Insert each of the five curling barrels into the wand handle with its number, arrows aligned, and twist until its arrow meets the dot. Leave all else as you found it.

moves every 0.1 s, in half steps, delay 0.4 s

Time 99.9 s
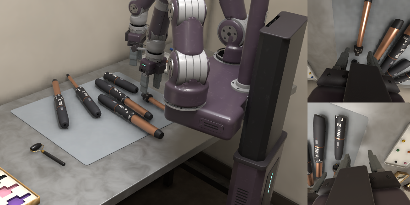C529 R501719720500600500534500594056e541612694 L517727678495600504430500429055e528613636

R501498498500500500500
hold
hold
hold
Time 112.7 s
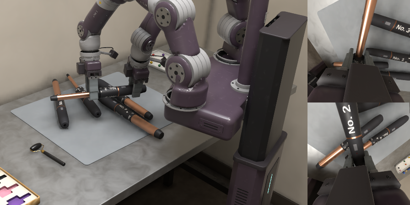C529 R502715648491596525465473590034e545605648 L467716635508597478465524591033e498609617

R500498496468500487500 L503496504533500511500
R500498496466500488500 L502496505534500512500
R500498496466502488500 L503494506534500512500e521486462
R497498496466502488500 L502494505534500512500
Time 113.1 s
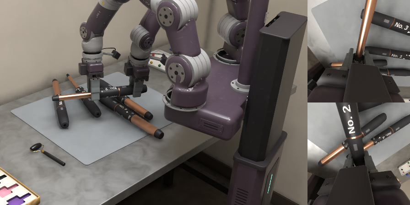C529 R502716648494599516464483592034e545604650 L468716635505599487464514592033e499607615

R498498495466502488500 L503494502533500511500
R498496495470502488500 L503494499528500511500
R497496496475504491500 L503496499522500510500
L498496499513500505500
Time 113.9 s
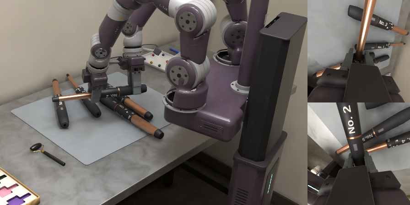C529 R502715647511596473464529589034e539606663 L467716636488595530466468588034e508605600

hold
L500496500503502502522
hold
hold
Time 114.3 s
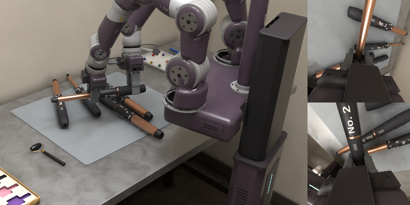C529 R502715647511595472465530588034e538607664 L466716636488594531465467588033e508605599

hold
hold
L501496498500500500500
L499492497498500499500
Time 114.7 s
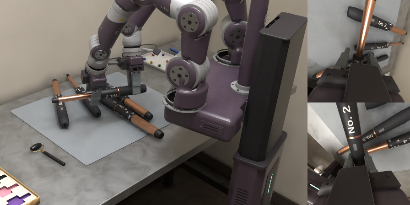C529 R502716647512595470466532589034e538607664 L466716636488594532466466588055e509606598

L497480494494500499500
L491464491489500496500
L489450487485500494500
L486446483482500492500
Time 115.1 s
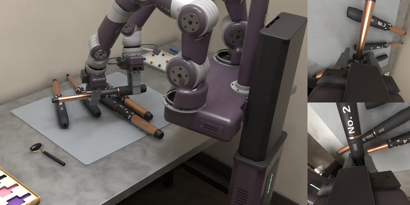C529 R502716647512595470466532589034e538607664 L466715636488594532466466588055e509606598

R502498501501502503500 L489452482483500493500
R505498503501506503500 L492466486486500497500
R510500510503518502500 L497482494
R516502520505532503500 L501492498
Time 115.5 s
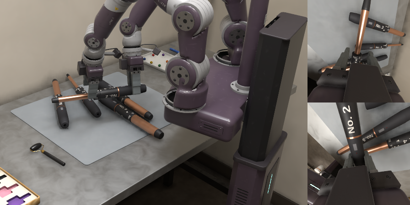C529 R502716647512595470466532589034e538607664 L464708633491597524465474590055e508600599

R522502531510546503500
R526504540512558502500
R528506541513564501500
R527506542514564499500
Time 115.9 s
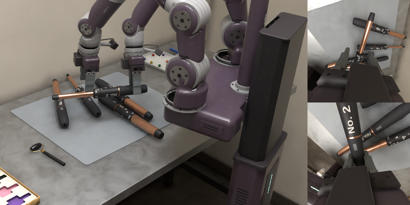C529 R503716648508595471475530592034e539606665 L462702631493598516465482592055e508596599

R517506548514562496500
R504506555514562496500
R487506564513562493500
R477506570513562493500
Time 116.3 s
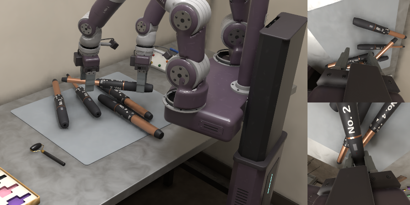C529 R508718657496598479516522596034e545602667 L462702631494598516465483592055e508596599

R469508576513564493500
R466508577511562492500
R469508568509554491500
R476510555508546493500
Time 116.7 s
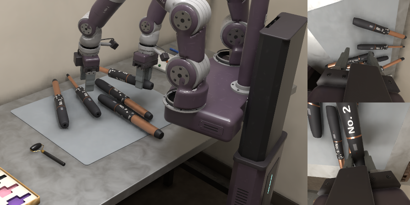C529 R508719669494599490559512580034e544601670 L462702631493598516465483592055e508596599

R484520537506530497500
R492530518505514498500
R499540506
R502546501502502501500
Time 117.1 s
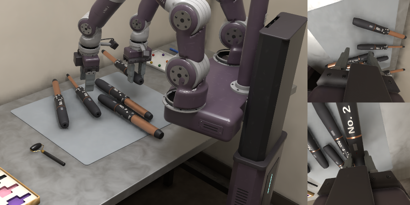C529 R501721684498600497588503547034e537604676 L462702631493598516465483592055e508595599

R502548501
R502544501
R503536499
R503526499
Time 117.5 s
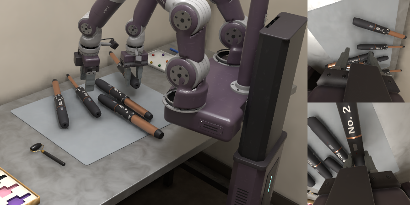C529 R499729687500600500593500538034e532610679 L462702631493598516465483592055e508595599

R502512501
R503504499
hold
hold
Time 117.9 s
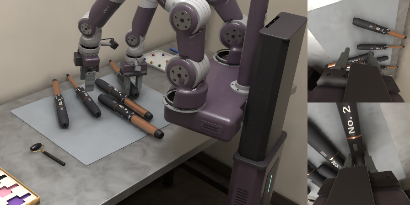C529 R499738688500600499593500537034e527617680 L462702631493598516465483592055e508595599

hold
hold
L502498501
hold
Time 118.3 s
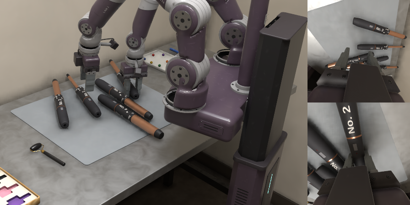C529 R499739688499600501593501537034e527618680 L462702631493598516465483592055e508595599

L502498501
L502498501
hold
R503502499497500498517
hold
R501500498
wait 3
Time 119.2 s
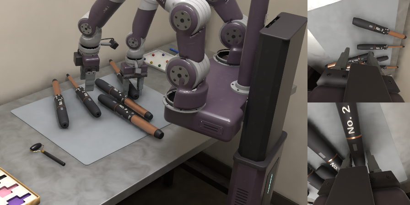C529 R499740688500600501593500537051e526619680 L462702631493598516465483592055e508596599

R503494499
R502480501
R500456500
R500410500
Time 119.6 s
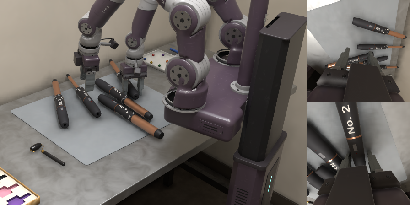C529 R499740688500600500593500537051e526619681 L462702631493598516465483592055e508596599

R501376498
R503386499
R503422499
R502460501
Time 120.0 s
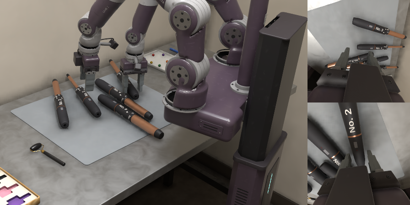C529 R499733688500600500593500537051e528615680 L462702632494598516465483592055e508596599

hold
R500498500501500498500
hold
hold
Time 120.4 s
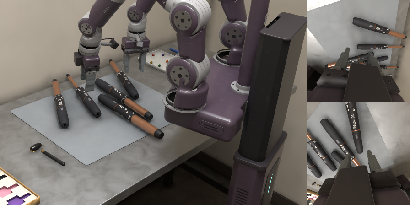C529 R499712687499600500593501537051e539601677 L462701631493598516465483592055e508596599

hold
hold
R503500499
hold
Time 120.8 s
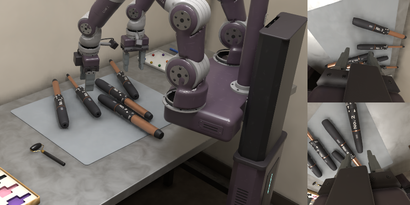C529 R499712688500600500593500537051e540600677 L462702631493598516465483592055e508596599

hold
hold
hold
hold
hold
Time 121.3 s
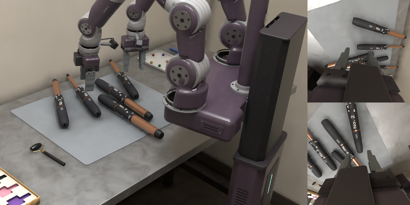C529 R499712688500600500593500537051e540600677 L462702631493598516465483592055e508596599

hold
hold
hold
hold
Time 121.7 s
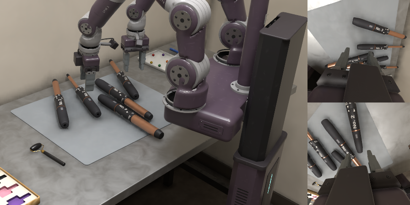C529 R499712688500600500593500537051e540600677 L462702631493598516465483592055e508596599

hold
hold
hold
hold
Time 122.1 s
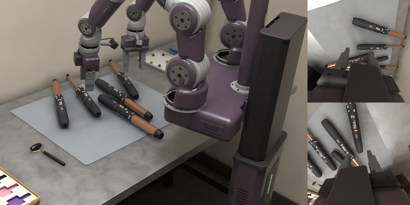C529 R499712688500600500593500537051e540600677 L462702631493598516465483592055e508596599

done
